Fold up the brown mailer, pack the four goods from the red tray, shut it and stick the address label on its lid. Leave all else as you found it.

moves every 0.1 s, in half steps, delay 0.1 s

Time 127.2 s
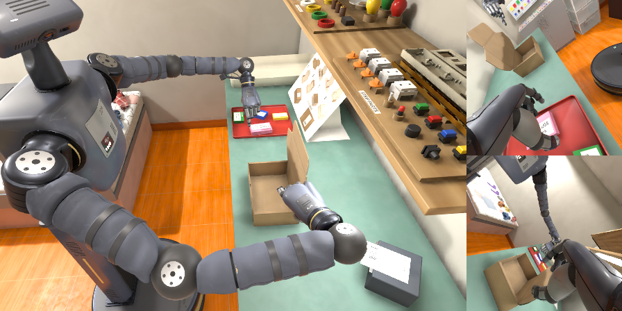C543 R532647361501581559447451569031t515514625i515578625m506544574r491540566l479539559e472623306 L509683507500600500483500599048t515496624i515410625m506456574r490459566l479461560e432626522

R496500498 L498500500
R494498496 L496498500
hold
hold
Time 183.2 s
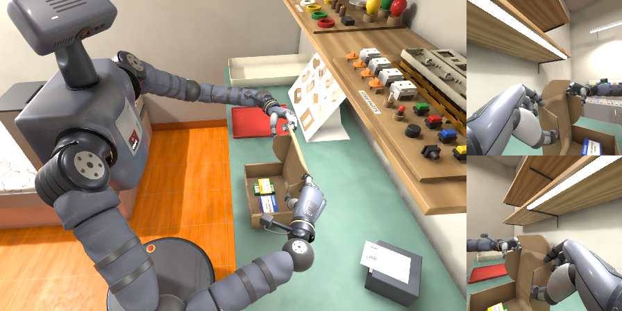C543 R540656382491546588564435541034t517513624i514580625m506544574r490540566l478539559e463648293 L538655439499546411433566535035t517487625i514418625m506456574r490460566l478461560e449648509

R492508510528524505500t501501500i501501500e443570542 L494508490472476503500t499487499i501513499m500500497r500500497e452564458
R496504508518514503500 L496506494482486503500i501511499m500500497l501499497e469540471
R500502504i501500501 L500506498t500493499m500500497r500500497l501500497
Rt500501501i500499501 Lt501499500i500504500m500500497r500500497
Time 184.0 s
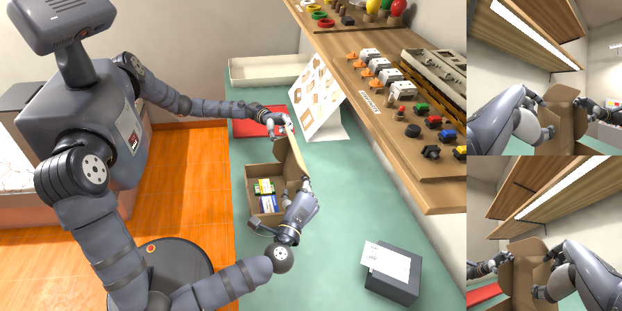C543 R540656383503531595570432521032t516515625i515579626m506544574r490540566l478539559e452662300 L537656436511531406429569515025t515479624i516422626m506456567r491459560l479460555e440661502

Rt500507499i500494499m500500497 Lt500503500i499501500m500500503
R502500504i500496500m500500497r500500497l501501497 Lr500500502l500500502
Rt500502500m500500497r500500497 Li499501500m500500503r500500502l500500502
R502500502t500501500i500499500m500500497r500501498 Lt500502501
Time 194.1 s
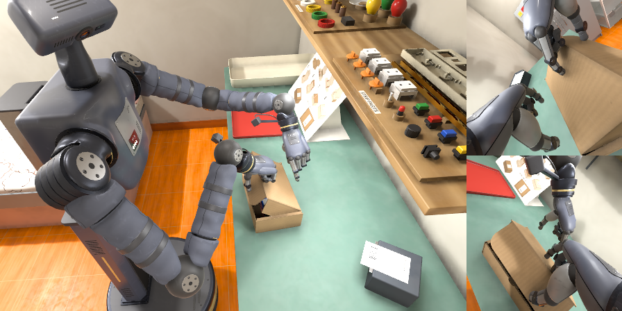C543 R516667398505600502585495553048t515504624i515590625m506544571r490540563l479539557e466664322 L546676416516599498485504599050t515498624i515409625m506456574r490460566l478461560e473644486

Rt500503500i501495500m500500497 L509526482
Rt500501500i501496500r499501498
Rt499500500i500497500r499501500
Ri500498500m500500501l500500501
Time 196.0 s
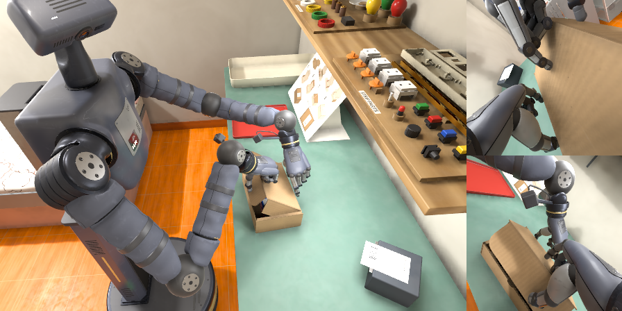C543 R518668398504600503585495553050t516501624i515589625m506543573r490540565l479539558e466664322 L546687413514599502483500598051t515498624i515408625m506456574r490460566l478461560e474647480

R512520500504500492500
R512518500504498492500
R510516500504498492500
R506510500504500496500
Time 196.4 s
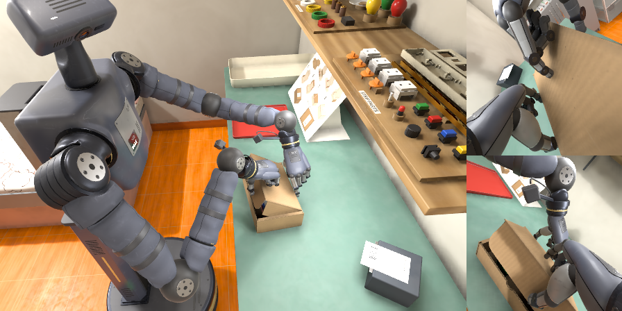C543 R520672398509599506584489553052t516499624i515590626m506543573r490540565l479539558e463665320 L546687413513599502483500598051t515498624i515408625m506456574r490460566l478461560e474647480

hold
hold
R506508500
R508514500500498498500
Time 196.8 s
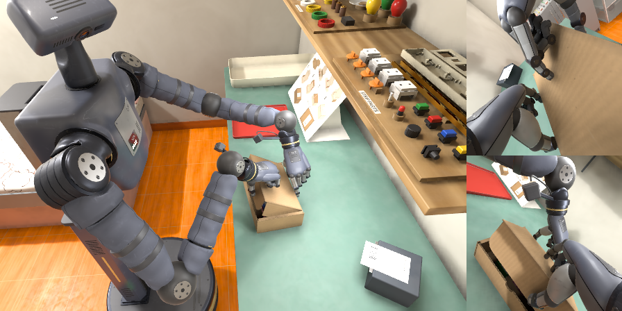C543 R520673398511599507584487552052t516499624i516589626m506543573r490540565l479539558e462666319 L546687413513599502483500598051t515498624i515408625m506456574r490460566l478461560e474647480

R504518498504498492500t499504501
R498518498508498488500
R496518496510500488500 Li501501500
R498518496508500488500
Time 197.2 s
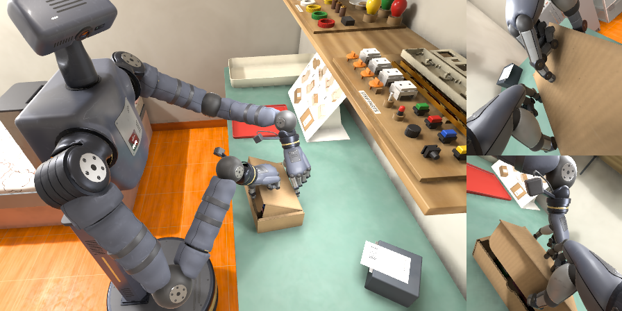C543 R521675398514599509583483553053t516498624i516589626m506543573r490540565l479539558e458667317 L546687413513599502483500598051t515498624i514408625m506456574r490460566l478461560e474647480

R498516498t498507501i500497500m500500499r500500499
R500512500498500500500l500500499 L502496502i501500500
R500508500494500510500t499502500i500499500l500500499 L510474504
R498508498489500516500t500499500i500500501m500500501r500500501l500500501 L518450505500498500500t500495500i501504500
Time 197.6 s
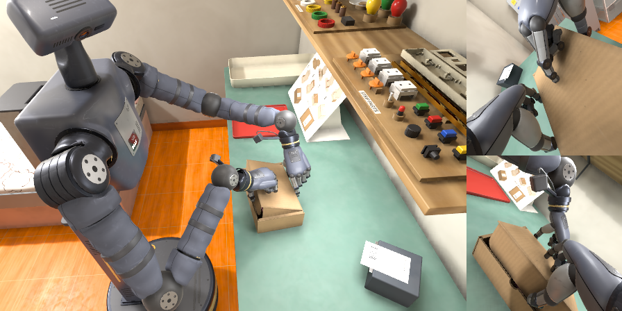C543 R520678398520597513582476552052t516499624i515590625m506543573r490540564l479539558e454669315 L546687413513599502483500598051t515498624i515409625m506456574r490460566l478461560e474647480

R498510498487500520500t500497500i500501501m500500501r500500501l500500501 L510442512500490502500t500487500i500512500
R498512498487498522500t500496500i501501501 L493448520498482504500t500487500i500512500
R500510500487500522500t500498500i500502500 L475454531496474506500t500488500i499512500
R504508502485500521500 L459458535496468508500t500490500i500512500
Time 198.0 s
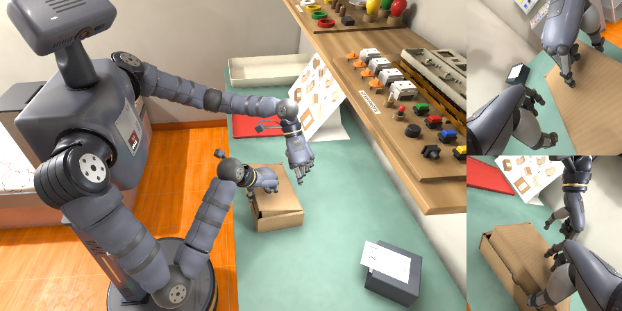C543 R519679397507600505584491554057t516496624i516593626m506543573r490540565l479539559e460667318 L547676415512599503476500597036t515488624i515419625m506456574r490460566l478461560e476643483

R504510502487500518500 L453460538496464510500t500491500i500512500
R504514502491500516500 L453462538496464512500t500492500i500512500
R504516500494500510500 L453462536496464510500t500491500i500505500
R504508498496502502500 L457464534496466510500t500491500i500505500e474492545
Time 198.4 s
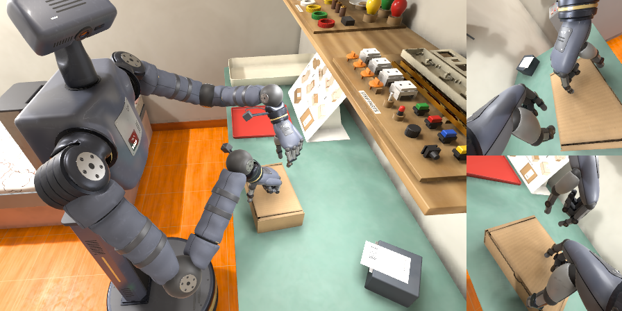C543 R519680398495600497584506554058t517496624i515594626m506543573r490540565l479539559e465665322 L537667423505600502451501587018t515477624i515432626m506456574r490460566l478461560e469644493

R505474482500508492500 L473478521496480506500t500498499i500505499r500500499
R513444468501516480500t498505500i499498499m500500501r500500501l500500501 Lt500499500i500503500r500500499
R525446463503520472500t498512500i499490500 L502500498500498502500t500499499i500503499
R531470463503522470500t499512500i500489500 Lt501494499i501505499m500500498r500500499l501500499
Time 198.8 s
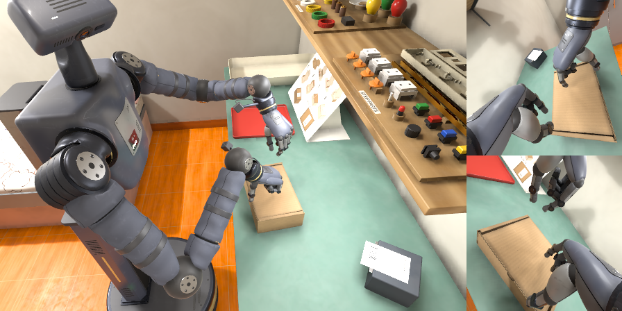C543 R521675394501600497587500549057t516497624i515594626m506543573r490540565l478539559e465664321 L531662428501600500438501578009t515471624i515438625m506456574r490460566l478461560e465643500

R537486463503522470500t500511500i500488500 Lt500501500i500501500m501500500r500500501l501500500
R543494462503520470500t500511500i500489500 Lt500498500i500503500m500500499r500500499l500500499
R547498460503520468500t500510500i500489500 Lt499501501i499497501m500500501r500500501l500500501
R547500458503520468500t500510500i500488500 Lt500498500i500501500l500501500
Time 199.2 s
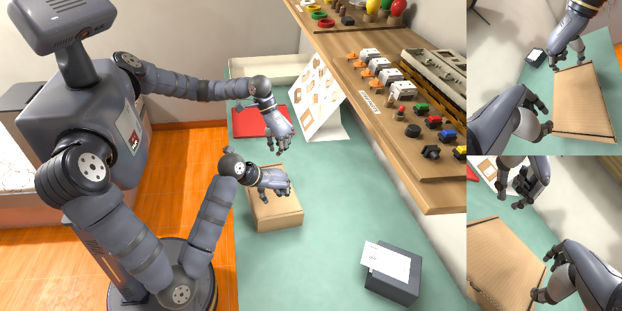C543 R530671386523597498592479534035t515511625i515579626m506543574r490540566l478539559e461665315 L531661428500600500437500578006t515470624i516440625m507456574r490460566l479461559e465643499

R547500458503520468500t500509500i500494500 Lt500500501i500497501
R547500460505522470500t500509500i500494500 Li500498500
R547500460505522470500t500500499i500496499e478508493
R549500460503520468500t501504499i501490498m500500498r500500499l501500499 Ll500499500
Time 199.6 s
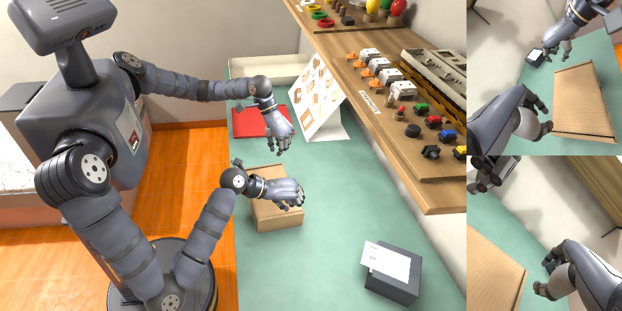C543 R541670377545589495588457518019t515523625i515569626m506543574r490540566l478539559e455667312 L531662428500600500438500578006t515469624i516439626m506456574r490460566l479461559e465643499

R549502460503520468500t500501500i500499500m500501500r500500501l501500500
R547502460503522468500t500505500i500497500r500500499
R547500460503522468500t499501501i499503501m500500501r500500501
R549500462503522470500t500501500i500499500
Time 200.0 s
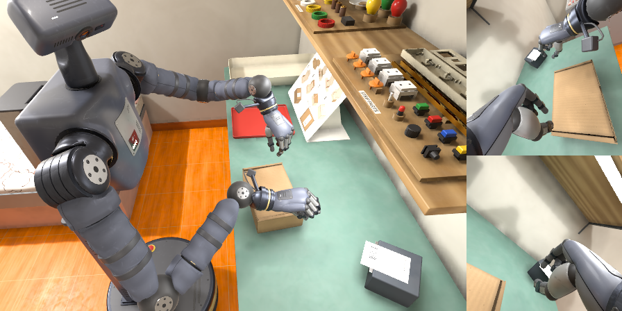C543 R552670368563577489577437504014t515525624i515565625m507544574r490540566l479539559e451669313 L531662428500600500438500578007t515469625i516438625m506456574r490460566l478461559e465643499

R549504462503522470500t500501500i500502500e501508524
R547506462503520468500t500502500i500501500
R549512460503518472500
R549520458503514478500
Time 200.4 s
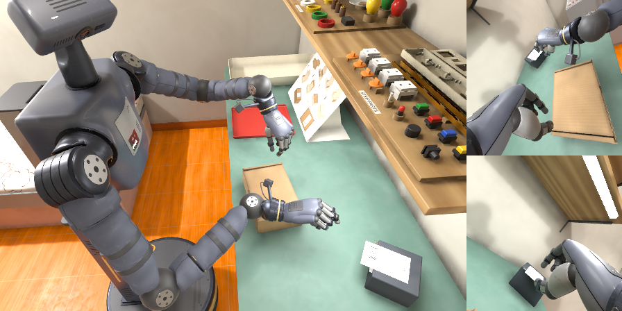C543 R564670359577561479560421491012t515527624i515565625m507543574r490540566l479539559e451671318 L531662428500600500438500578007t515469625i516438625m506456574r490460566l478461559e465643499

R549532458501510484500
R545540458502508488500
R527528475
R510508492
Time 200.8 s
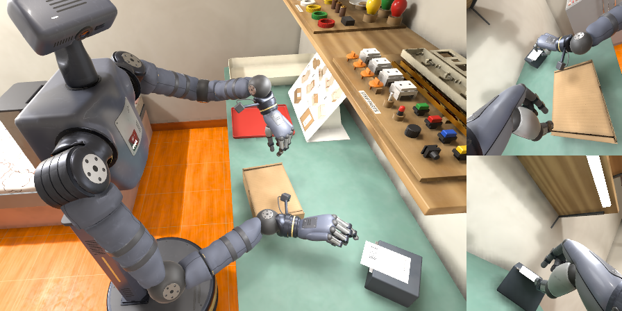C543 R573675351582551474549414485011t515528625i515565625m507543574r490540566l479539559e455671322 L531662428500600500438500578007t515469625i516438625m506456574r490460566l478461559e465643499

hold
hold
R498500500
hold
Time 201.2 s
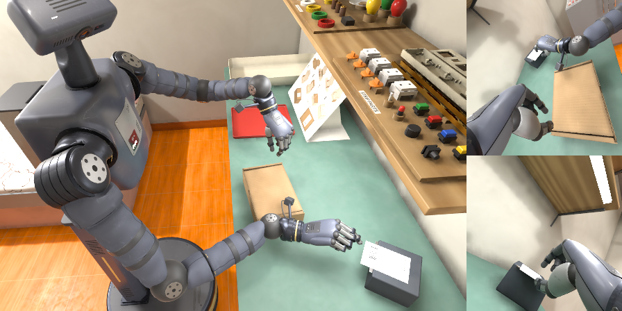C543 R576677349582550473548413484011t515528625i515565625m507543574r490540566l479539559e456670322 L531662428500600500438500578007t515469625i516438625m506456574r490460566l478461559e465643499

hold
R498500498
hold
hold
hold
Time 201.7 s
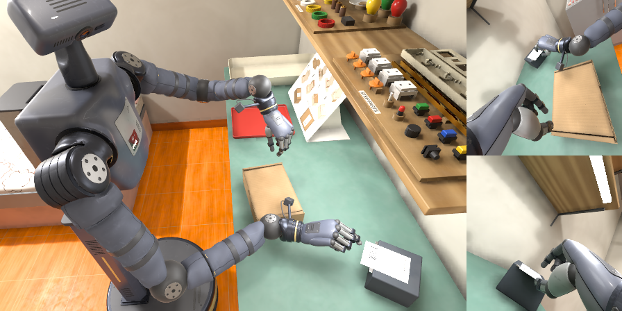C543 R575677348582550473548414484011t515528625i515565625m507543574r490540566l479539559e455670322 L531662428500600500438500578007t515469625i516438625m506456574r490460566l478461559e465643499

R518512493
R536522487500502500500
R544526486
R542524488
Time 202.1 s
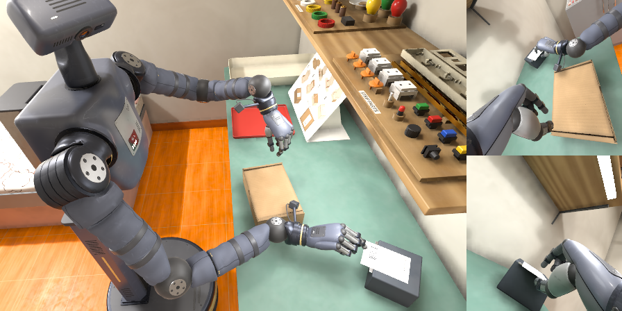C543 R580681347582550473548413484011t515528625i515565625m507543574r490540566l479539559e458669323 L531662428500600500438500578007t515469625i516438625m506456574r490460566l478461559e465643499

R524514491
R506504498 L498500500
hold
Rt500505500i500496500
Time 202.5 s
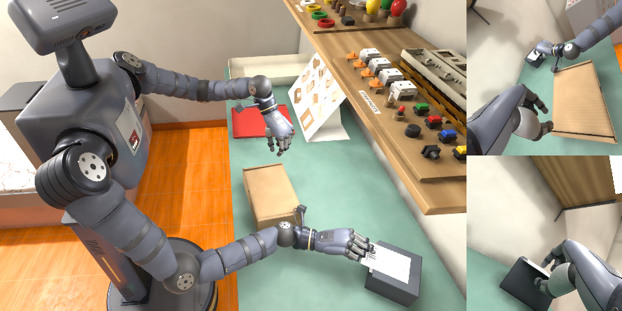C543 R585683345582550473548414484011t515528625i515565625m507543574r490540566l479539559e463667326 L531662428500600500438500578007t515469625i516438625m506456574r490460566l478461559e465643499

hold
Rt500505500i500495500
Rt500505500i500495500
Rt500505500i501495500
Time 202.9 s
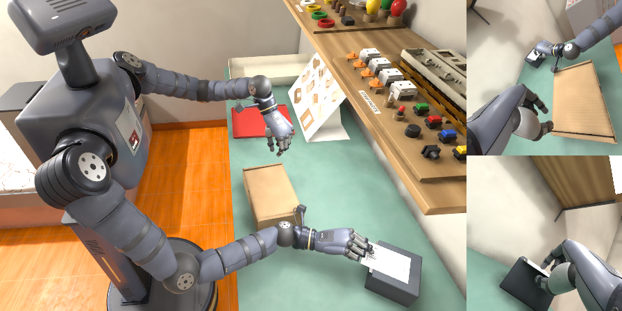C543 R585683345582550473548414484004t515533625i515561625m507543574r490540566l479539559e463667326 L531662428500600500438500578007t515469625i516438625m506456574r490460566l478461559e465643499

Rt500505500i501495500
Rt500505500i501495500
Rt500505500i500495500
R500498500t500505500i499500500
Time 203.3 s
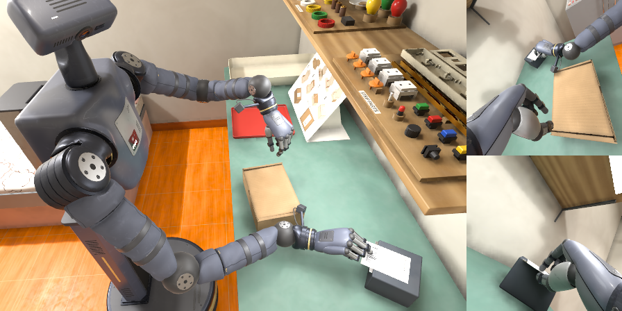C543 R585683345582550473548414484000t515538625i516556626m507543574r490540566l479539559e463667326 L531662428500600500438500578007t515469625i516438625m506456574r490460566l478461559e465643499

R496484500t500504498i500495498r500500499
R492466504t501508496i502491496m500500498r500500497l500500498
R482452513t500509496i502487495m500500497l500500497
R471440521i502490496m500500497r500500497l501500497
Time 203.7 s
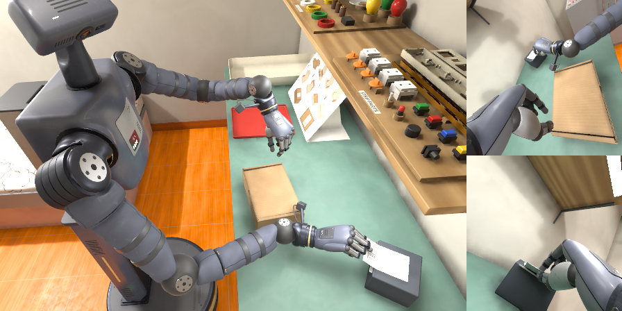C543 R584679346582550473548414484000t516542623i517553625m507543573r490540565l479539558e462667325 L531662428500600500438500578007t515469625i516438625m506456574r490460566l478461559e465643499

R463432525m500500497r500500497l501501497e484506489
R459430529m500500497r500500497
R455438534m500500497r500500497l500500498
R449450540500496500500t501508497m500500497r500500497l500500498
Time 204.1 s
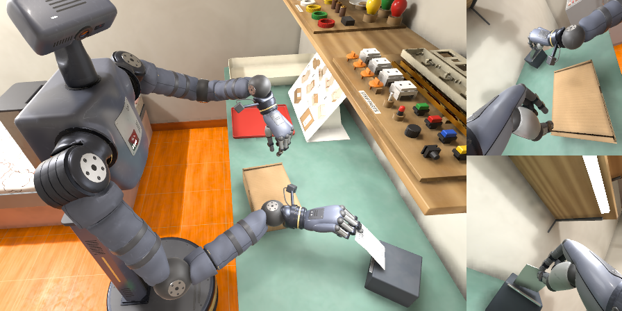C543 R575664352582550473548414484000t515542624i517553625m507544569r490540561l479540555e458669323 L531662428500600500438500578007t515469625i516438625m506456574r490460566l478461559e465643499

R440466550500486498500
R432484556500478498500m500500497r500501497l500501498
R428496561500476500500e461510475
R426502563500474500500m500500497l500501498
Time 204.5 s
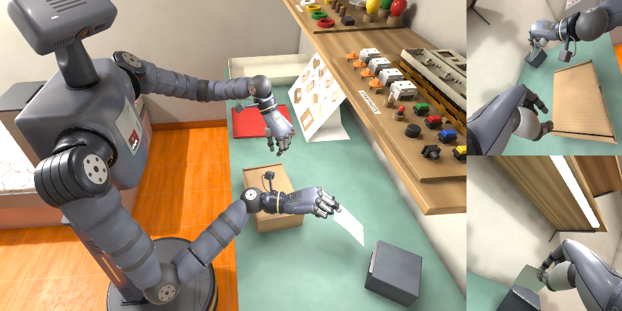C543 R564658362584550480549413489000t516542624i517553625m507544567r490540559l479540553e451672321 L531662428500600500438500578007t515469625i516438625m506456574r490460566l478461559e465643499

R426506565500474500500
R426506567500474500500m500501498r499501499l500501499
R426504565500474500500
R426504565500474500500e471504485
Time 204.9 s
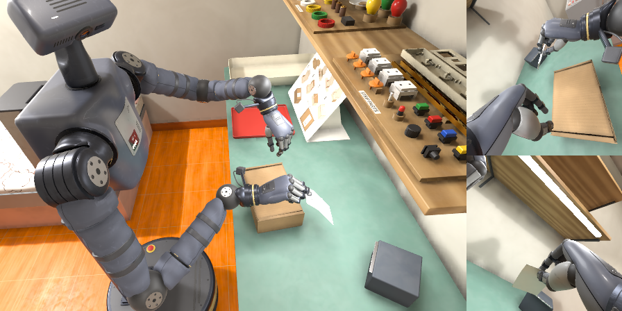C543 R545659378586550499550414499000t516542624i517553625m507544563r490541557l478541551e442674318 L531662428500600500438500578007t515469625i516438625m506456574r490460566l478461559e465643499

R426506565500474500500r500502499e474504487
R428506565500474500500e474504491
R428504565500474500500e476504495
R432504560500476500500e478502497
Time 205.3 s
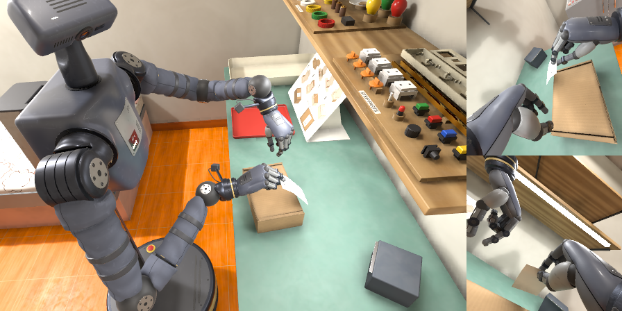C543 R529660393585550516549414509000t516542624i517553625m507545563r490543556l478542551e436675315 L531662428500600500438500578007t515469625i516438625m506456574r490460566l478461559e465643499

R457502538500484500500e488502498
Re496500498
R500502500
hold
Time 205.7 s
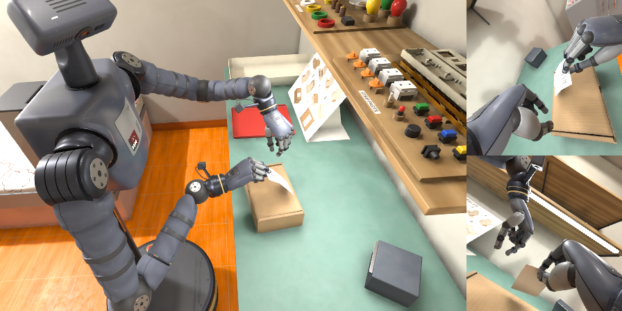C543 R521660400583550524548414514000t516542624i517553625m507545563r490543556l478542551e433676315 L531662428500600500438500578007t515469625i516438625m506456574r490460566l478461559e465643499

R500504500 L502502496
R500518500 L509506468
R498536500 L518512435
R492542496 L521516421
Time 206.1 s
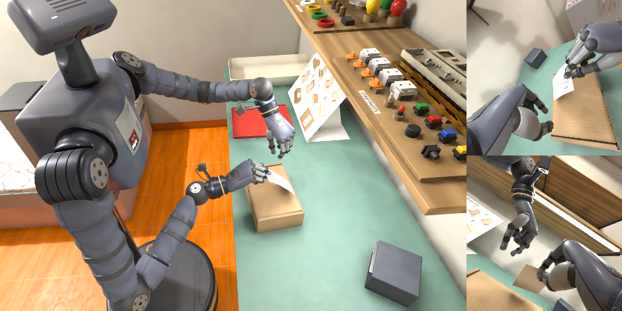C543 R521663400583550524548413514000t516542624i517553625m507545563r490543556l478542551e432676315 L532663423500600500438500578007t515469625i516438625m506456574r490460566l478461559e467644497

R486542495e480500493 L521516421
R482542495e482498491 L517522429
R480542497e482500493 L514530443
R482540499e484500495 L507550466
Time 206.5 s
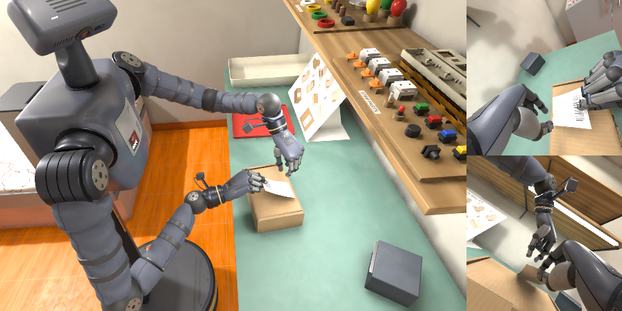C543 R518673399583550524548414514000t516542624i517553625m507545563r490543556l478542551e428676314 L537667407499600500438499578007t515469625i516438625m506456574r490460566l478461559e473645484

R484534499 L499566482
R490522500 L496560494
L498548500
R500500500 L500538502
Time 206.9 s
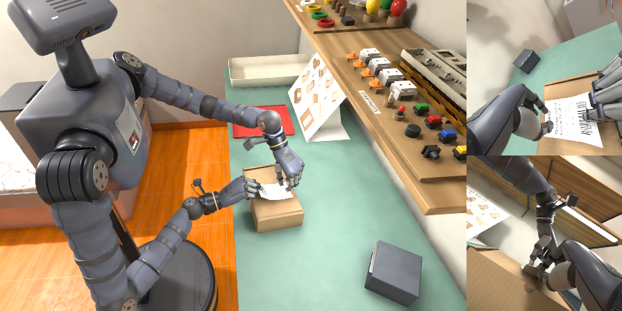C543 R515679399583550524548413514000t516542624i517553625m507545563r490543556l478542551e425676313 L537680403500600500438500578007t515469625i516438625m506456574r490460566l478461559e472650480

L500532500
L498532502
Rt501507498i501494498 L500532502i499498501
Rt500502499i500498499 Lt500499500
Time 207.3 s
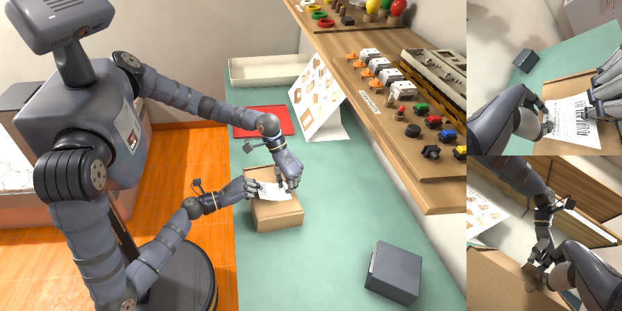C543 R515678399583550524548413514000t516542624i517553625m507545563r490543556l478542551e425676313 L537681403501600499438501578007t515469624i516439625m506456574r490460566l478461559e471651480

Rt500499500i500501500 Li499497501
Rt500498500i500502500
Rt500497500i500503500 Lt500497500i499496501
Rt500496500i499505500 Li499495501
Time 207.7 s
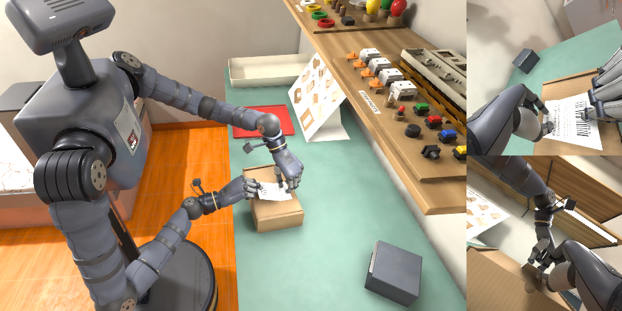C543 R515678399583550524548413514000t516540624i517554625m507545563r490543556l478542551e425676313 L537681403501600499438501578007t515470625i516440625m506456574r490460566l478461559e471651480

Rt500491500i499508500m500500502r500498504l500498504 Lt501497499
Rt500490500m500499507r500499503l500499503 Li499495501
Rt499491500i499505501m500499505r500498507l501498506 Li499495501
Rt499494500r500499504 Lt501496499i499494501
